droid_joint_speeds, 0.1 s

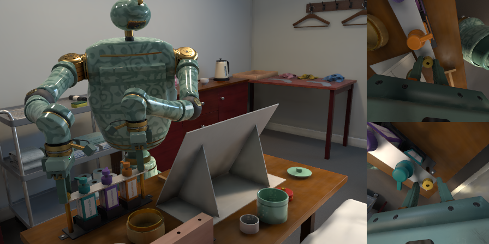R joints 79 23 -64 49 101 -113 156, 632 -260 123, 0 -2 -100, 99 -13 0, 40. L joints 64 -7 -53 71 97 -142 -162, 503 -38 127, 0 1 -100, -100 7 0, 23. Torso joints 318. Base. Camera 1479 -131 534, -94 23 -27, 25 97 -4

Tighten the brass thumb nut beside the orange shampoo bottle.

[0.00, 0.01, 0.00, 0.01, 0.00, 0.00, 0.00, 0.63, -0.01, 0.01, 0.03, 0.09, -0.01, 0.04, -0.05, 0.86, 0.000, 0.000, 0.000, 0.00]
